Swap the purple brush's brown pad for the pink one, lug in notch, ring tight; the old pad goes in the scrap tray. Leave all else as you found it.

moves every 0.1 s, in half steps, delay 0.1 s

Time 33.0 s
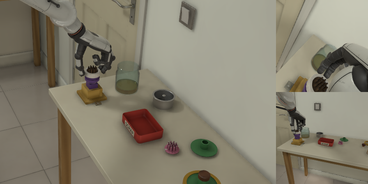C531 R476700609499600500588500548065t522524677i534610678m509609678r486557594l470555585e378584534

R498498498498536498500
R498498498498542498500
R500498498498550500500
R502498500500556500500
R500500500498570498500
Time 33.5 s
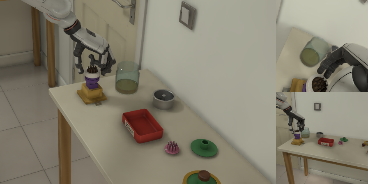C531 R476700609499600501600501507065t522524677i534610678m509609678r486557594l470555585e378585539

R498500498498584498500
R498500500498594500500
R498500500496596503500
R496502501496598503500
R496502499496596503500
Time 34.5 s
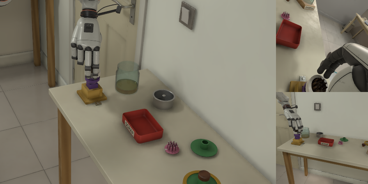C531 R476700609501600500485500401065t522524677i534610678m509609678r486557594l470555585e405615570

R498502498501576504500t500505500i500495500m500495500
R498502500503560504500t500505500i500495500m500495500
R498502500503536504500t500504500i500495500m500495500
R498500498502516502500t500499500i500499500m500495500
R496500499502500502500t500504499i500498499m500498499l500500499
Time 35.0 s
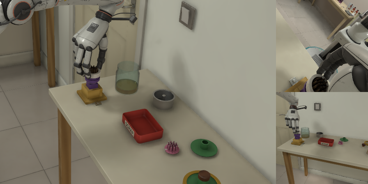C531 R476700609500600499442500419056t521527677i534604678m509604678r486557594l470555585e414626571

R498500498502486502500t501510498i499496499m500496498r500500496l500501497
R500500498500464500500t502517497i499494499m500495498l501500496
R498498498500442500500i499494499m500494498r500500496l501501496
R498498498500420500500t501515498i499492499m500493498r500500496l501501496
R499498496500408500500r500500496l501501496
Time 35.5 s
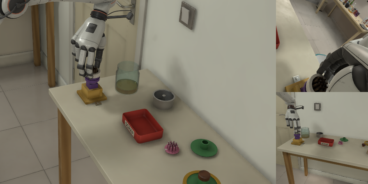C531 R476700609499600500479500402054t522528676i534604678m509603677r486557589l470556580e407617570

R497496496502402498500r500501496
R498498498502402498500r500501496l500501497
R500498498500400498500
R500498498500402498500r499501496l500501497
R500498498500402498500
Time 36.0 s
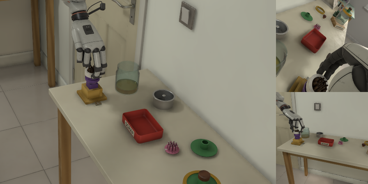C531 R476700609499600500566500425054t522528676i533604678m509603677r486558583l470558575e389596558

R499498496502402500500i500493499r499501497l500501497
R499498496502406500500
R497498496502406498500m500494499r500502498l500501499
R497498496502416498500
R497498496504430499500
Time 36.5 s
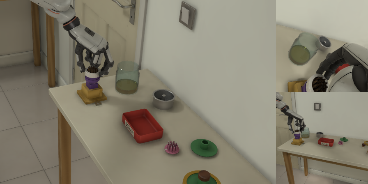C531 R476700609500600498600500503054t522528676i534604678m509603678r486560580l469559572e379586540

R498498498504440501500
R500498498502450500500
R499498496502458500500
R499498496502464502500
R500498498502468502500
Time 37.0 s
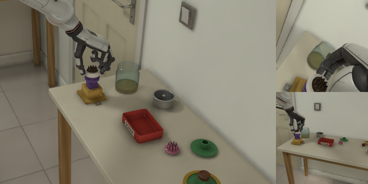C531 R475700609500600499588500547054t522529677i534604678m509603678r486560579l469559572e378584535

R500498498502470502500
R498498498502472502500
R500498498502470502500
R498498498500468500500
R498498498500468500500
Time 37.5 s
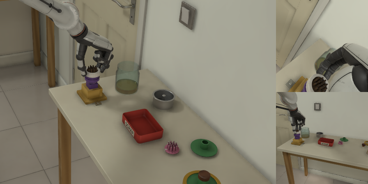C531 R476700609500600499572500570054t522529677i534604678m509603678r486560579l469559572e380585534

R498498498502464502500
R500498498502460502500
R500498498502452502500
R500498498502448500500
R500498498500438500500
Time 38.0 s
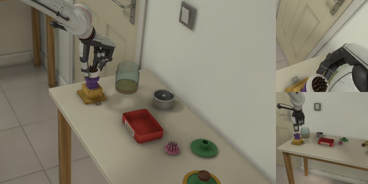C531 R476700609501600500538500592054t522529677i534604678m509603678r486560579l469559572e387587534

R498496498500426502500
R500496498500416502500
R500496498500410502500
R500496498500404502500
R500496498500402502500
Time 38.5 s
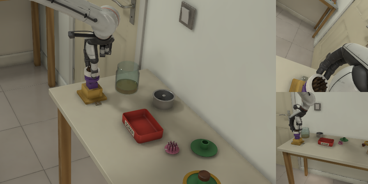C531 R476700609502600500461500592054t522529677i534604678m509603678r486560579l469559572e405598541

R498498498499408504500
R498498498497426505500
R498498498496448503500t499515498m500493498r499501500
R498498498498474502500
hold
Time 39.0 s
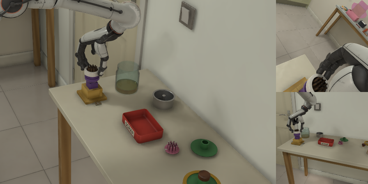C531 R476699610501600501416500554054t521529677i534604678m509603678r485561580l469559572e417611550

hold
hold
R498500498t501510498i499495499m500495499
R498502498t500502500i500499500m500499500
R498504498t500499500i500501500m500501500
Rt500499500i500502500m500502500
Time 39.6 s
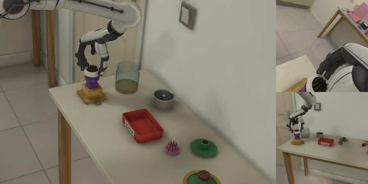C531 R476700609500600500416500554055t520527677i534604678m509604678r485561580l469559572e417612550

R500498498500506500500t500499500i500502500m500502500
R500498498500514500500t500498500i500503500m500503500
R497498496500532500500t500496500i500504500m500504500r500499502l500499502
R497498496500552500500t501497500r500498506l500499504
R498496498500572500500r500498505l500498504
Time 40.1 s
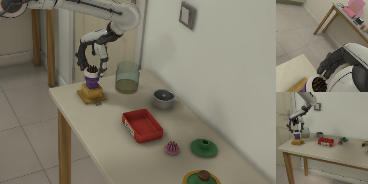C531 R476700609500600500427500568063t520524677i534608678m509608678r485560581l468559574e414606546

R500496498500588498500t501500500r500498509l501498508
R500496498502596498500
R498496498502596498500i499500500r500499507l501501504
R498498498501592496500r500500503l501500502
R498496498501582496500r500500502
